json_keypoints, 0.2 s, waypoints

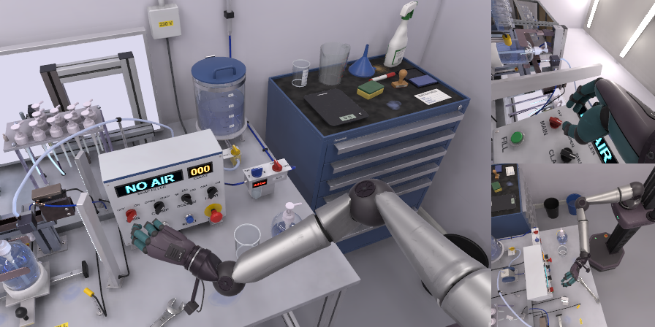R 629 437 1035, 92 29 -25, -3 72 70, 24, tips 15 27 124, 24 67 125, 6 66 125, -10 40 66, -21 39 59. Camera 29 418 1756, 69 -28 -67, -37 -93 0
{"arm": {"points": [517.7, 402.8, 1065.0, 629.4, 421.4, 1019.5, 627.9, 452.9, 1050.2], "thumb": [14.9, 27.3, 123.8], "index": [23.7, 66.5, 125.2], "middle": [6.1, 66.3, 124.8], "ring": [-10.1, 40.1, 65.8], "little": [-21.2, 39.4, 59.2]}}

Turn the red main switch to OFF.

{"arm": {"points": [524.3, 415.8, 1053.3, 637.7, 434.2, 1012.4, 635.6, 464.9, 1044.2], "index": [23.7, 66.4, 125.2], "ring": [-10.1, 40.2, 65.4], "little": [-21.6, 39.4, 58.6]}}
